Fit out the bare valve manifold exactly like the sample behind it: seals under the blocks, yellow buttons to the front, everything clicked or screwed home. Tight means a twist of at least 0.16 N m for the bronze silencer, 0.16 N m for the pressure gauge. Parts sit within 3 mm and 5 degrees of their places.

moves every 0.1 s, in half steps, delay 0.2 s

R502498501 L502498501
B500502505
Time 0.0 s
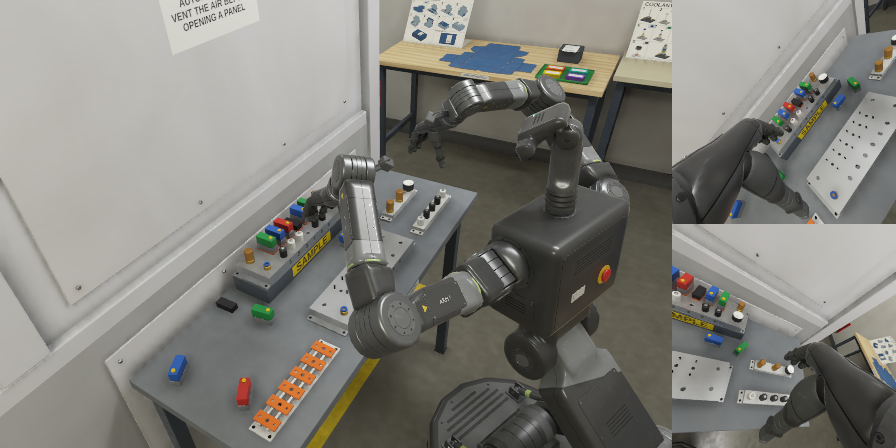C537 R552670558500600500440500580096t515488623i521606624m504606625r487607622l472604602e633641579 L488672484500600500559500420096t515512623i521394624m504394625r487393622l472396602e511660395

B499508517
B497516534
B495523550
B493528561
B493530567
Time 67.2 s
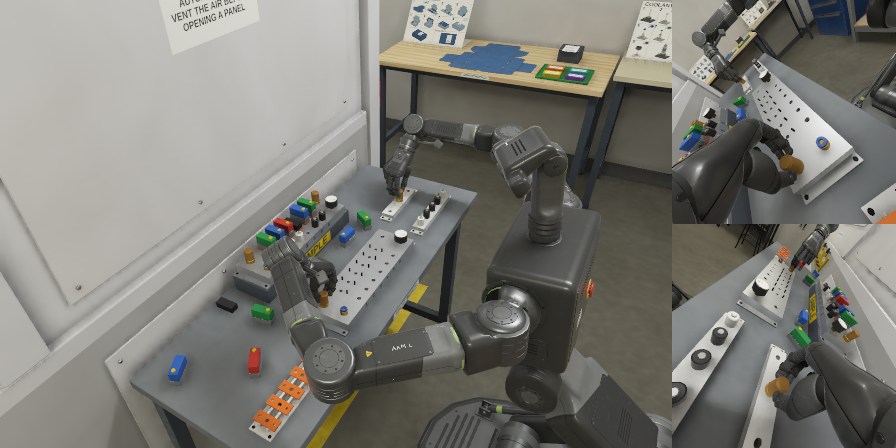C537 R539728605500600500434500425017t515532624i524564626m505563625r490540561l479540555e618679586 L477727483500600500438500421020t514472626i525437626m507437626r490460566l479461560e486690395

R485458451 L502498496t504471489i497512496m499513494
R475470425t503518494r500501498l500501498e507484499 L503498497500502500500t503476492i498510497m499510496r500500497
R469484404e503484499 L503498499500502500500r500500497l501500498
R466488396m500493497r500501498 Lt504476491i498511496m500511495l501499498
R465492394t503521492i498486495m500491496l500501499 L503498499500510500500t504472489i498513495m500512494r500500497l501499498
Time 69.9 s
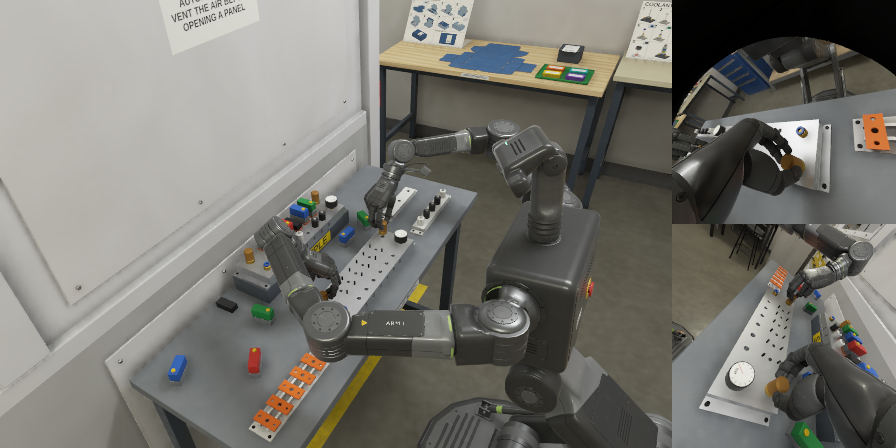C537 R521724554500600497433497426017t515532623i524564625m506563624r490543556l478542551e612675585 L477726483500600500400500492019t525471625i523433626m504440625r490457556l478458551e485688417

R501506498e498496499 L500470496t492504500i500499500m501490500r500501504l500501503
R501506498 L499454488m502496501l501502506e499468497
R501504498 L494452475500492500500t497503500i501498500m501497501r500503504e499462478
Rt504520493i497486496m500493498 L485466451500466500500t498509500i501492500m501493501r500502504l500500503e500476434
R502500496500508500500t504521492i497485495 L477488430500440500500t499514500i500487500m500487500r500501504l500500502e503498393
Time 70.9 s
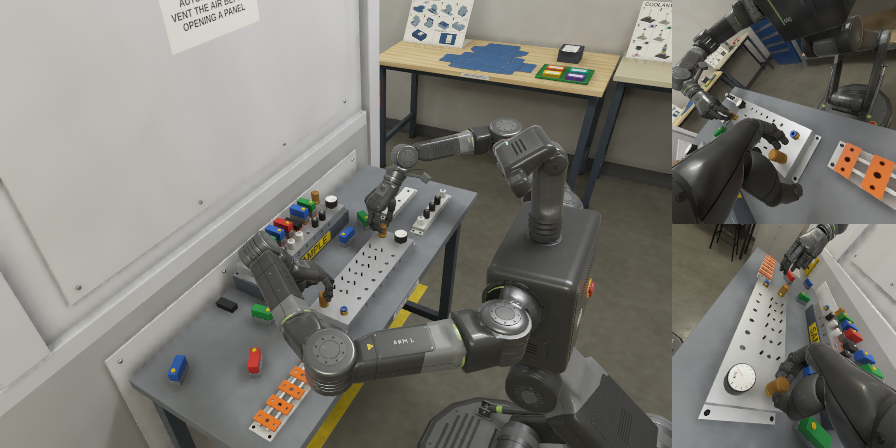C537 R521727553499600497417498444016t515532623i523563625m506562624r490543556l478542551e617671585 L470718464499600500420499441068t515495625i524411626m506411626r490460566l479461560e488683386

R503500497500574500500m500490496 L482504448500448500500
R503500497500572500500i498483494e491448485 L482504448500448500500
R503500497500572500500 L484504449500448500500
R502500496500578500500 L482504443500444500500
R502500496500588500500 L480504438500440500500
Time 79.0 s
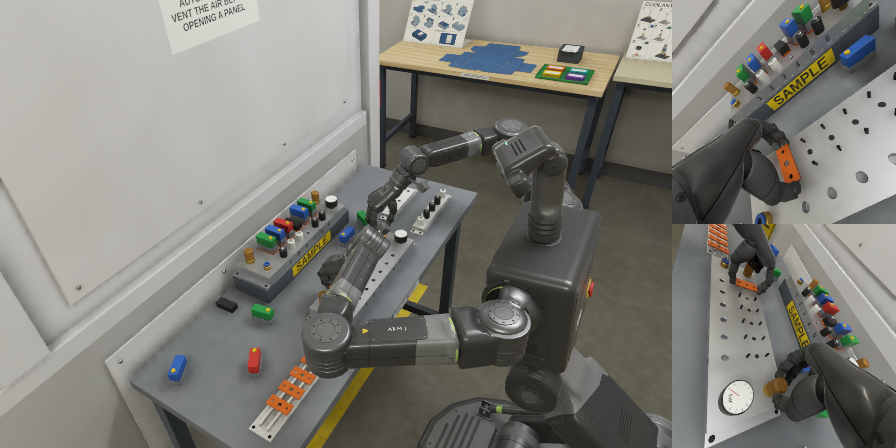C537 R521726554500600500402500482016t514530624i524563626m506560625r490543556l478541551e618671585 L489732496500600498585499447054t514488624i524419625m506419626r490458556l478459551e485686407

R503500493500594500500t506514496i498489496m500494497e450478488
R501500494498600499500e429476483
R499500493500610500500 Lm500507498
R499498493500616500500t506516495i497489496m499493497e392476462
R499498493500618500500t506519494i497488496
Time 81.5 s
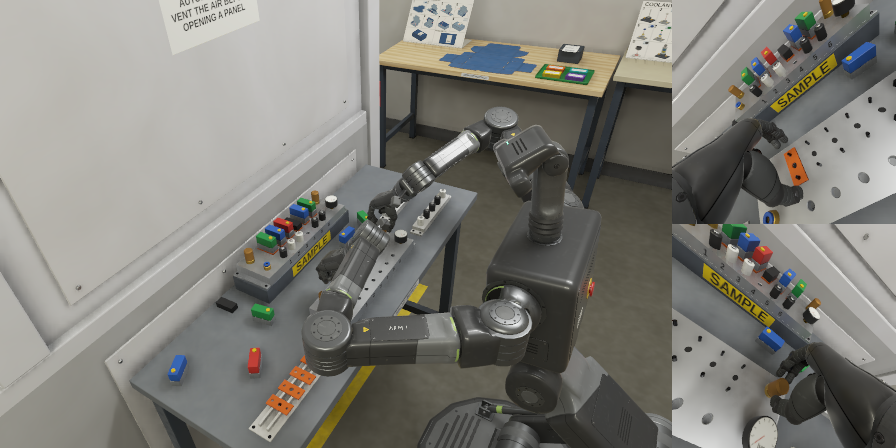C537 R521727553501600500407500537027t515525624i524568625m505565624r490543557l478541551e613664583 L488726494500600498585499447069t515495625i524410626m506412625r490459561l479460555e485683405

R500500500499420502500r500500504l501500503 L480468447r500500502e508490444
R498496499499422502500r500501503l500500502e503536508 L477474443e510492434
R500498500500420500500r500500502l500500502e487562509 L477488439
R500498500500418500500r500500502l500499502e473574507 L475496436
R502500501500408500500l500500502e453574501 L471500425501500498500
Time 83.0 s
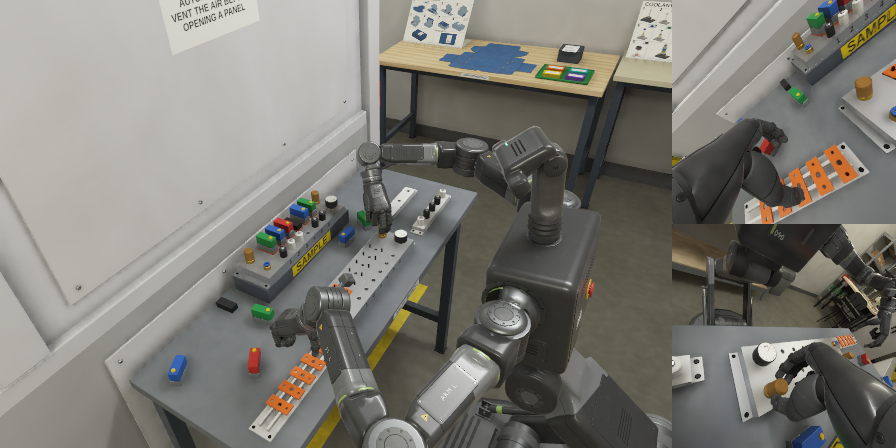C537 R521726553499600499521499402021t515527624i524564626m506563625r490540566l479539559e588684578 L463722433500600500585500447071t515496625i524410626m506410625r490460566l478461559e515684346

Ri498486495r500500497 L467526414
Rt503528489i498485495m499486494r500500497l501501498 L477532439
Rl501501498 L490534469
Rt502526490m500487495r500500497l501501498 L498524490500500500500
Rt502525491i498486495m500489495r500501497l500500498 L503510499
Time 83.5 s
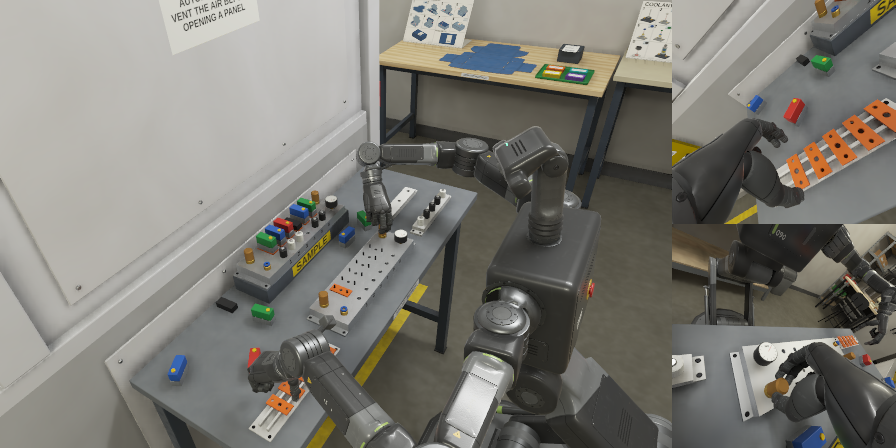C537 R521726553500600500521500402016t516530623i524562625m506561625r490540561l479540556e588684577 L454729412500600500585500447071t515496625i524410626m506410625r490460566l478461559e526684339

Rt502523492i498488495l500500498 L504500502
Rt501520493i498489496m500490496r500501497l500500498
Rt501518494i498490497m500491496l500501498
Rm500492496r500501498
Rt501517495l500501499
R503500503r500502499
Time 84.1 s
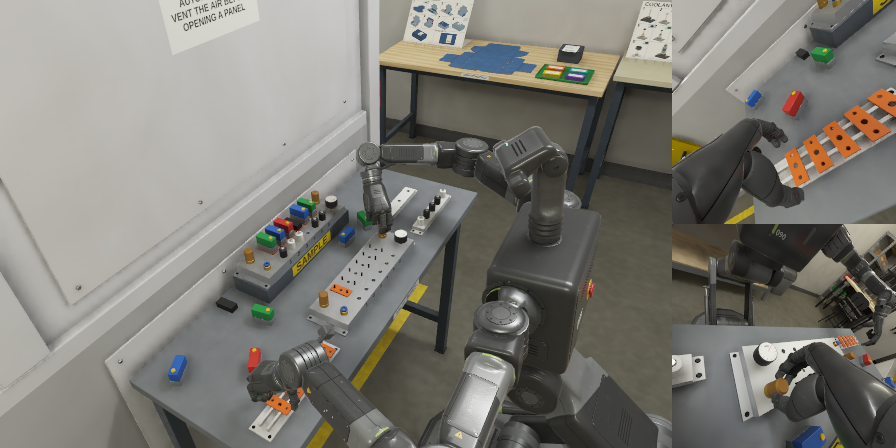C537 R521726553500600500520500402017t516530624i524562625m507562625r490541557l478541552e588684577 L454732412500600500585499447071t515496625i524410626m506410625r490460566l478461559e526684339

R505500504t501518494m499491496
hold
R505500504
Rt502520494i498488496m500490496
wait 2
R505500504500520500500 L503502503
R505500504500550500500t502518494r499500500e545498521 L503510503502498501500
R505500504500582500500 L505520502
R505500504500606500500t502517494i499489496m499490496 L504526502i500499500m500501500
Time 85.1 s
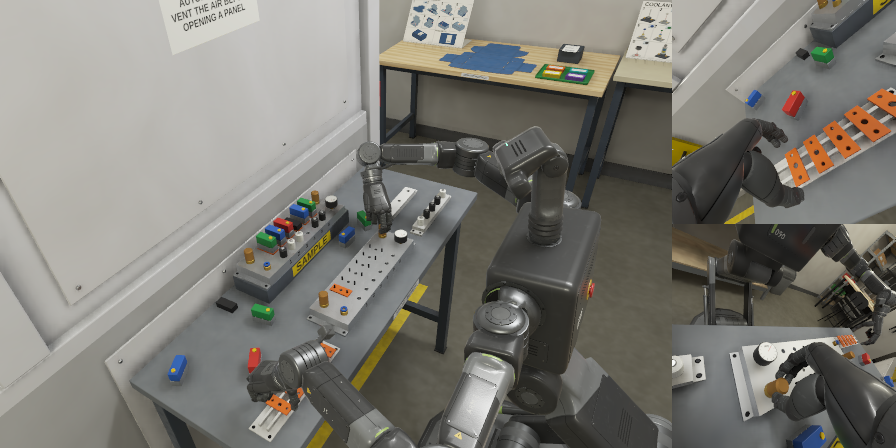C537 R521726553500600500512500401017t515531624i523563625m507562625r490543556l478542551e592684579 L454732412500600500585500447071t515496625i524410626m506410625r490460566l478461559e526684339

R505502504500618500500e602490531 L502524501t500494500i500505500m500507500
R505500504500620500500e599470523 L502518501t500490500i500510500m500505500
R505500504499610502500t504517494 L502510501m500505500
R504500502498596504500t504519494i497487496m500488495 Lt500497500i500503500m500505500
R504500502499588502500e539466502 L502498501t500501500m500501500
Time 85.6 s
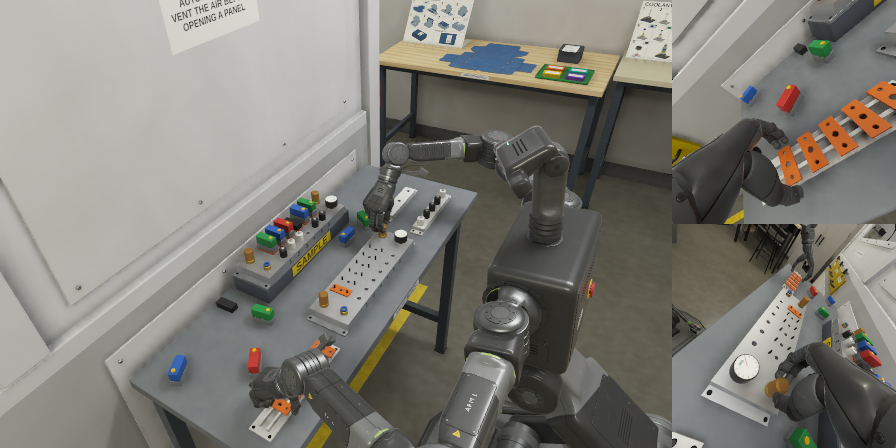C537 R521726553501600501428501431016t514531623i525563625m506563625r490543556l478542551e614680586 L454738412500600501585500448059t515490625i524417626m506415625r490460566l478461559e526684339

R504500502500586500500 Lt500496500i499502500m500502500r500500499l501500499
R504500502500586500500 Lt500489499i499505499m500503499r500500497l501500497
R504500502500588500500t503518494m499489496e489470495 Lt500487499i499506499m500505499
R504500502500592500500 Lt501489499r500500497e498504499
R502500501500596500500t503516495i497488496m500491496e445472486 Lt501487498i500509499m500507499r500500497l501500497
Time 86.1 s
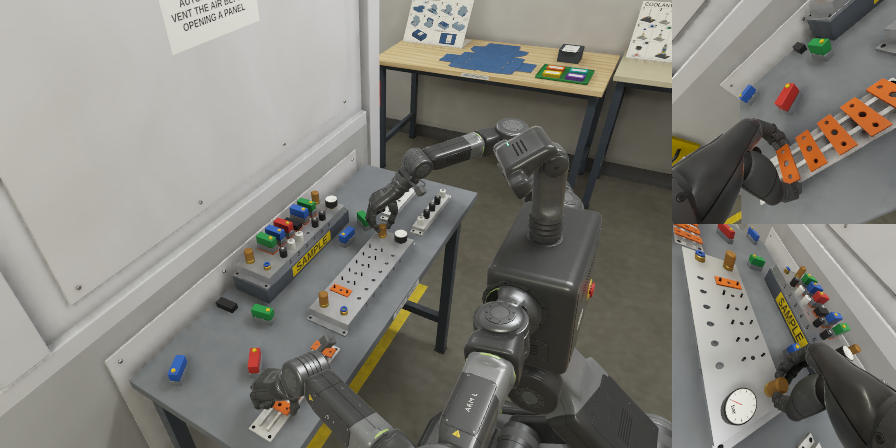C537 R521726553500600500400500500016t515531624i525563625m506562625r490543556l478542551e617672585 L454739412500600501585500448054t515487625i524418626m506418625r490460564l479461558e526683339

R502500501500604500500t503515495i497489496m500492496 L502494501e501508498
R502500501502612501500e404472469 L502484501r500500497
R502500501502616501500i498490497m500493497 L502482501t501487499i499508500r500500497l500500498
R502500501501618498500t502518495i498489497m500493497 L501472503
R502500501500608500500t503521493i498488496m500492496e403488451 L501476503
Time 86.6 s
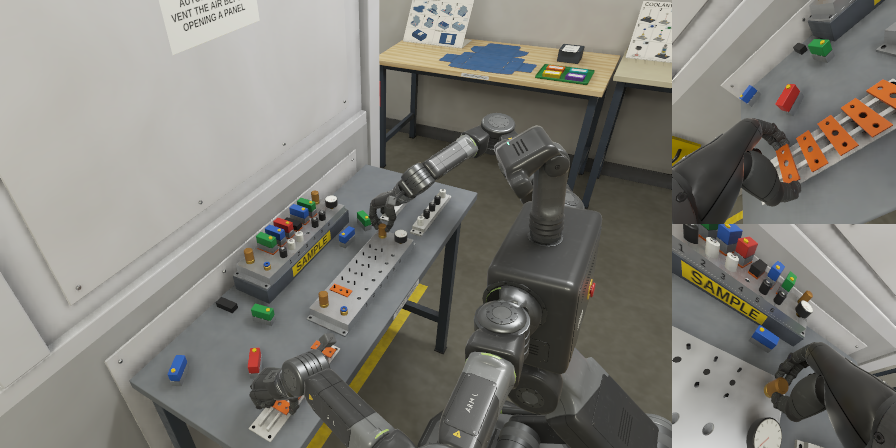C537 R521727553499600500437500577017t516530624i524562625m506561625r490543556l478542551e599667580 L454737412500600501585500448053t515487624i524419625m506419625r491460560l480461554e526684339

R501500503501590498500t503520493i498489496e424466450 L501480503t501487499i499507499r499499498l500499499
R501500503501558498500t503519494m500492497 L504486502
R501500503500526500500i498490497m500493497e478482481
L504496502r500499499l500499499
hold
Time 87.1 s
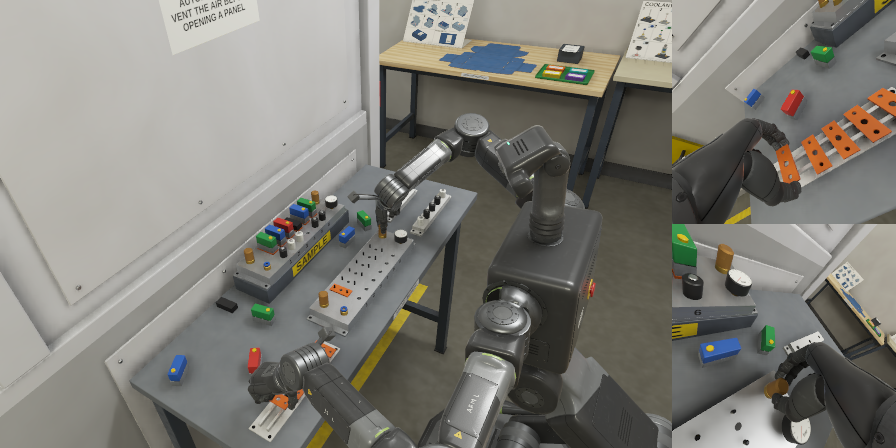C537 R521727553500600501506499600017t515530624i524561625m506561625r490543556l478542551e583662571 L454733412500600501585500448053t515488624i523420625m506419625r490459557l479460552e526684339

Rt504518495i498491497
Rt504517495m500494497 Lr500498499l500499499
Ri498492497
Rt504516495m500494498 L499500502
hold
Rt505517495
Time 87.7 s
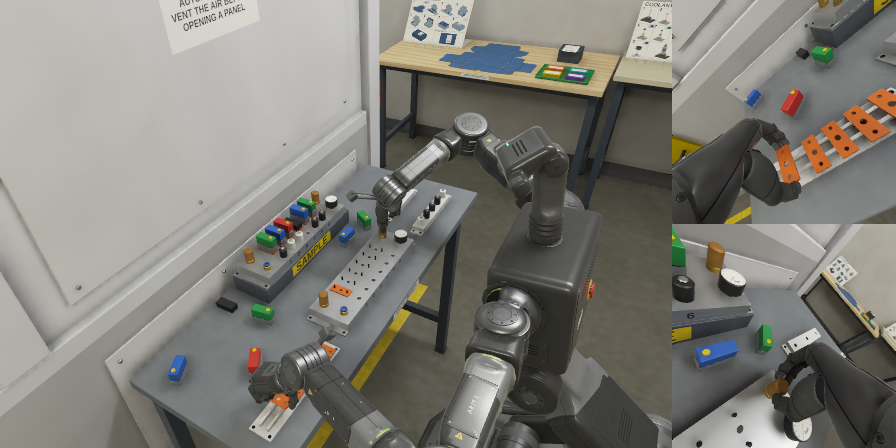C537 R521727553499600501507499600017t515529624i524561625m506561625r490543556l478542551e583662571 L454733412500600501585500448053t515488624i523420625m506419625r490457556l478458550e526684339

R501500503498500499500
Rt505518494i498491497m500494497
hold
R501500503500500500500t502512497i499494498m500496498
Rt500503500i500499500m500499500
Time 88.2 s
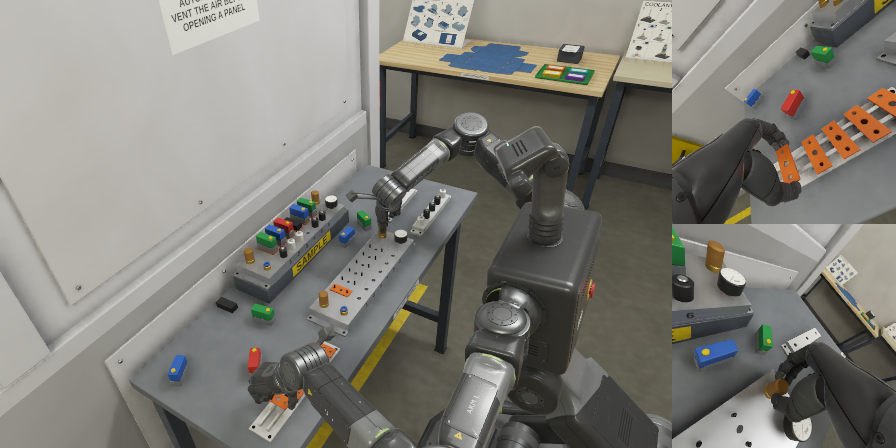C537 R521727553500600500507500600017t516529624i524561625m506560625r490543556l478542551e583662571 L454733412500600501585500448053t515488624i523420625m506419625r490457556l478458550e526684339

R501498503500494500500t500499500i500501500m500501500e502482495
R501498503498468499500t500499500i500502500m500502500e523472504
R502500501498436499500t500499500i500503500m500503500
R503500499500406500500t500499500i500503500m500503500
R504498500500390500500t500498499i500503500m500503500
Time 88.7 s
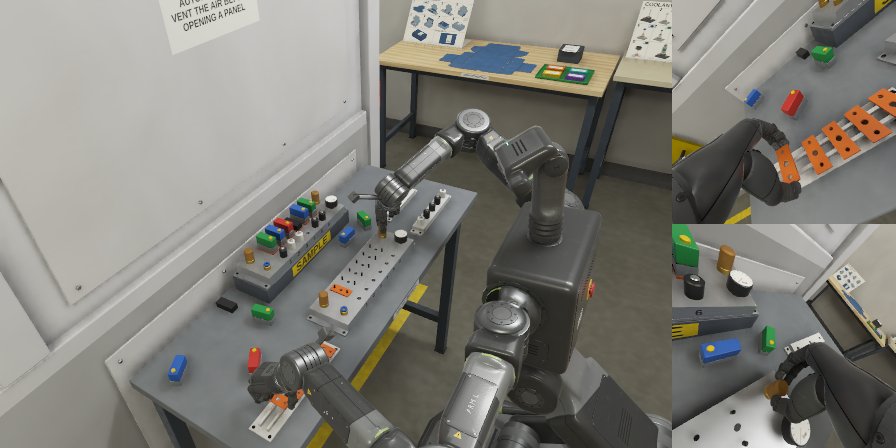C537 R521727554500600500486500599022t516526624i524563625m506562625r490543556l478542551e588658572 L454733412500600501585500448053t515488624i523420625m506419625r490457556l478458550e526684339

R504496502499382502500
R504496502499382502500t500499500i500502500m500504500r500498502l500499502
R503496499499390502500t500501500i500502500r501497504l500499503e591528531
R503498499499398502500r500498506l501497504
R502498501499406502500t500501500l501499505
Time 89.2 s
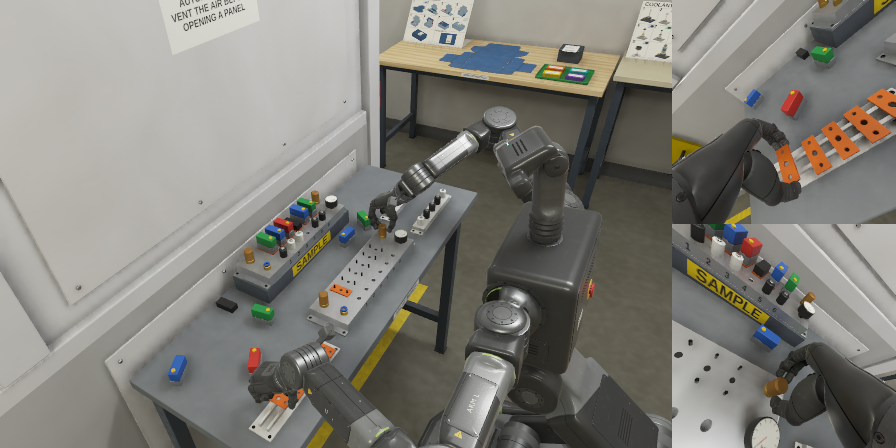C537 R521727554501600500411500545028t515524624i524567625m506567625r490541558l478541553e611664583 L454733412500600501585500448053t515488624i523420625m506419625r490457556l478458550e526684339

R501500503499414502500
R499496502499418502500r500500502l500500503
R499496502499422502500r500500502
R499496502499422502500r500500502l500500502e490546507
R501498503499420502500r500500502e473566505
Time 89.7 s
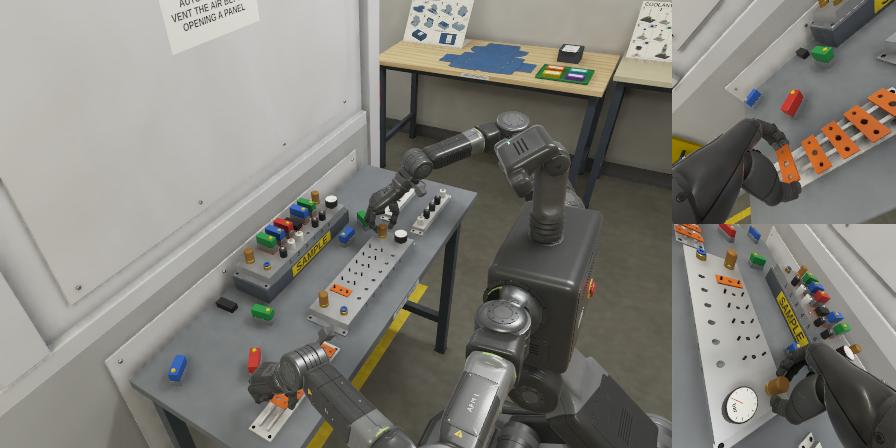C537 R521727553500600501404500471028t516525624i524568625m506568625r490540563l478539558e618670585 L454733412500600501585500448053t515488624i523420625m506419625r490457556l478458550e526683339

R502500501500408500500r500500502e453574501
R501498503500394500500
R502500501500384500500
R500498500500384500500i499499500m500499500
R501498498500396500500t499503500i499496500m500496500
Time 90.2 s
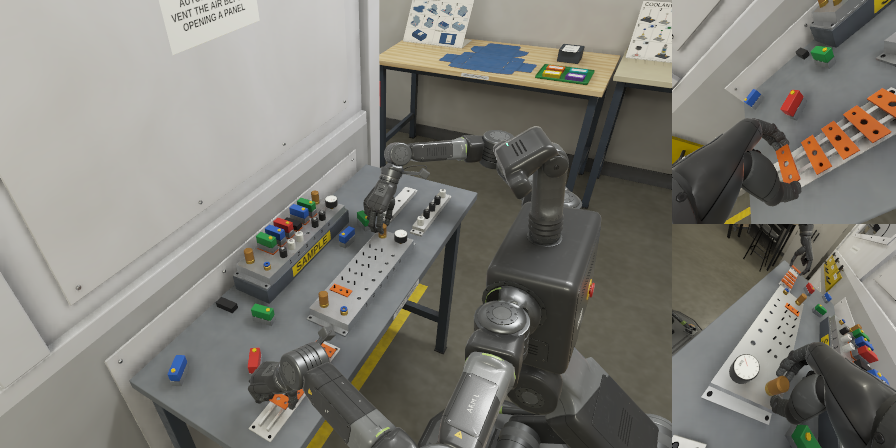C537 R521727554500600500457500410028t516525624i524568625m506568625r490540566l478539560e605684584 L454733412500600501585500448053t515488624i523420625m506419625r490457556l478458550e526684339

R502498501501414498500e419496465
R504498502503448499500t500503500i500496500m500496500 Li500506500
Rt500503500i500501500m500499500
Ri500501500m500501500
R503498503500504500500t500503500 L504496502
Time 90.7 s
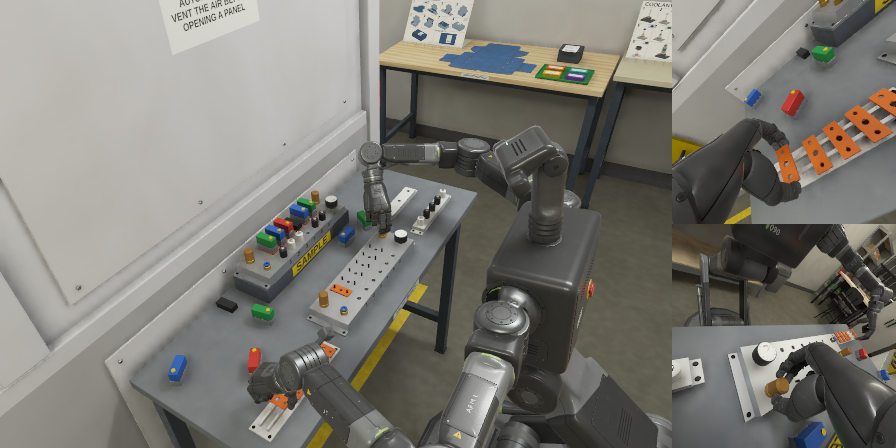C537 R521727553499600500517500401021t515529624i524565625m506565625r490540566l478539560e589684578 L454733412500600501585500448054t515488624i524419626m506419625r490457556l478458550e526684339

R501500503500524500500t501506499i500495499m500495499r500500499l501500499
R502500501500550500500t502517494i499489497m500489496r500500497l501500498
R504498502500580500500t502522492i498487496m500487495l501500497e572496531
R504498502500602500500r500500497
R504498502500614500500t503523491i498487496m499487495r500500497l501500497
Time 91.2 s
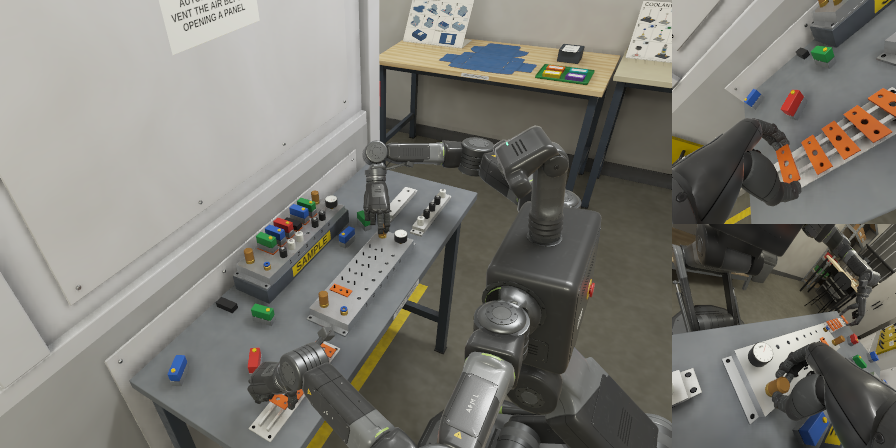C537 R521727554500600500486500401017t515532623i524564625m506564625r490540564l479539558e597685581 L454733412500600501585500448054t515488624i524419626m506419625r490457556l478458550e526684339

R504498502499616502500t503526489i498485495m499486494e594478521
R502498501499606502500r500500497l500500498e574464512
R502498501499596502500r500501497l500500498
R502498501501588503500l500500498
R501498503501586503500t503524490i497486495r500501498l500501498
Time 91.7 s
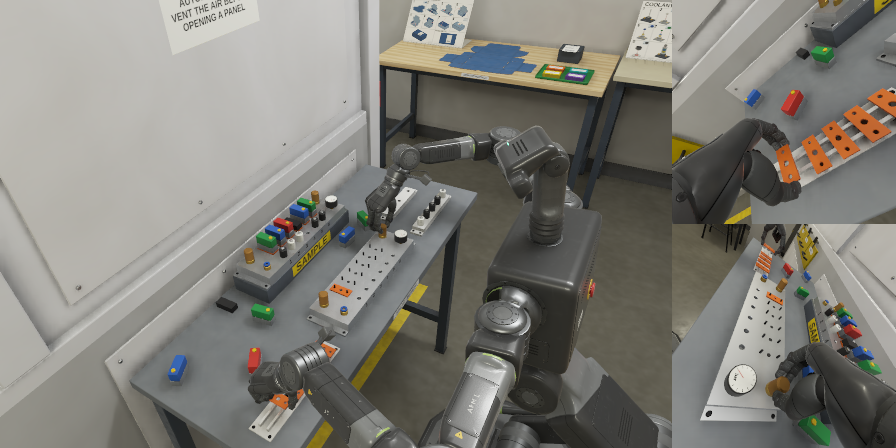C537 R521727553501600500412501452016t515533623i525564625m506564625r490540560l479540554e616679586 L454733412500600501585500448054t515488624i524419626m506419625r490457556l478458550e526684339

R501498503499584502500e500464496
R501498503500586500500t502522491i497487496m500488495r500501498l500501498
R501498503500594500500i498488496
R500498504500600500500t501521492m500489495r500501499l500501499
R500498504500608500500r499501499e418476478
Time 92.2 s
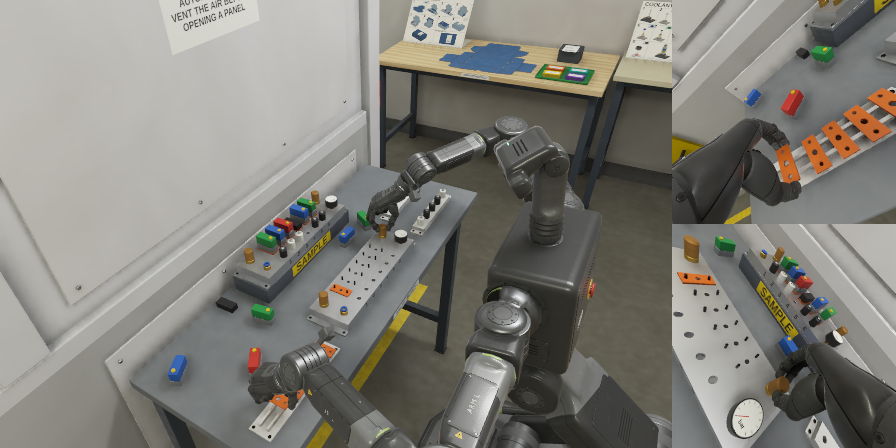C537 R521727553500600500403500525017t516532623i524564625m506563625r490541557l478541551e615672585 L454733412500600501585500448054t515488624i524419626m506419625r490457556l478458550e526684339

R500498504500614500500 Le500502500
R500498504500618500500e393480460
R500498504500618500500
R500498504501604498500e411472450
R503498503501586498500e430456450
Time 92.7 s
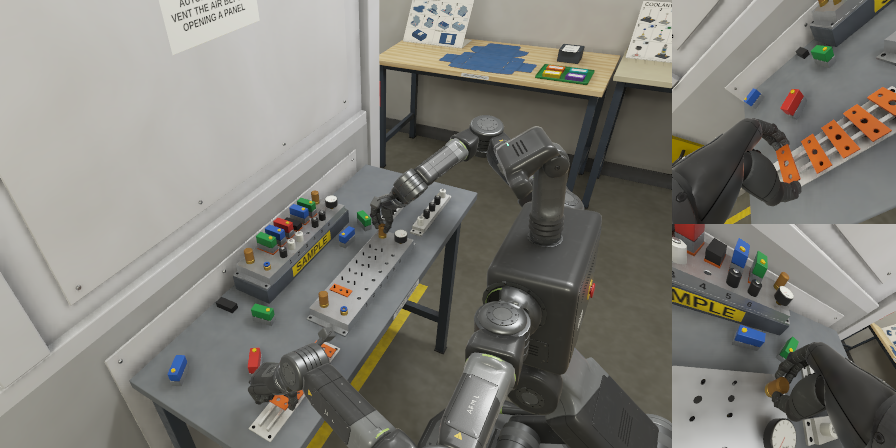C537 R521727553499600499466500594017t515531624i524562625m506563624r490542556l478541551e593668578 L454733412500600501585500448054t515488624i524419626m506419625r490457556l478458550e526684339

R503498503501552498500e458458463
R503498503500524500500t503524491i498491497m499491496r500501500
hold
hold
hold
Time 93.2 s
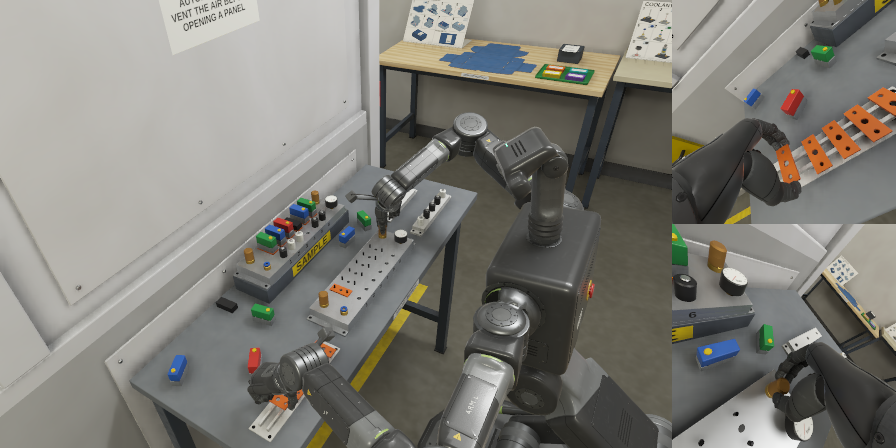C537 R521727553499600500507500600017t514531624i524562625m506563624r490543556l478541551e583662571 L454733412500600501585500448054t515488624i524419626m506419625r490457556l478458550e526684339

Rt502515495i498494498m500494498
R505498504500498500500t500503500i500499500m500499500e502482495
R505498504500476500500t500499500i500501500m500501500e516470499
R505498504499448497500t500499500i500502500m500502500
R504500502499416497500t500500499i500503500m500503500
R504500502498394499500t499500499i500503500m500503500
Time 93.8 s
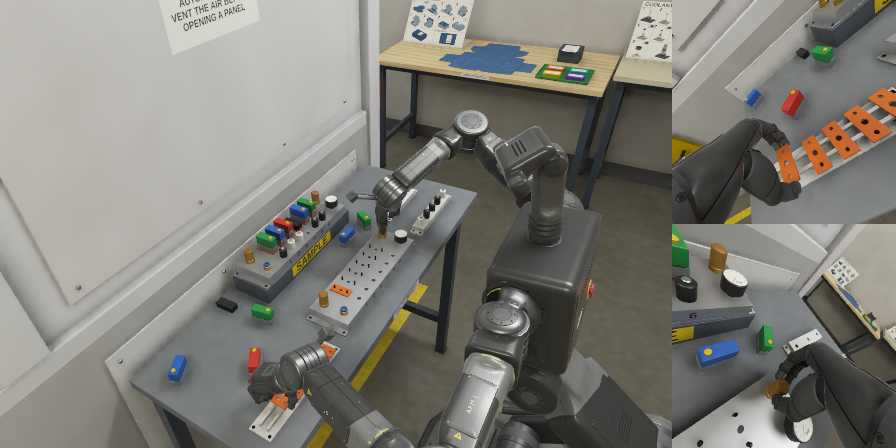C537 R521727553499600501496499600020t515527624i524563625m505563625r490543556l478542551e587658572 L454733412500600501585500448054t515488624i524419626m506419625r490457556l478458550e526684339

R504500500498382499500t499500499
R504498500500380500500
R503498499500386500500e598528536
R503498499499392502500i500501500m500501500r500499502l500499501 Lt502487499i500507499m499506499
R503498499497402501500t501499500r500500503l500499504
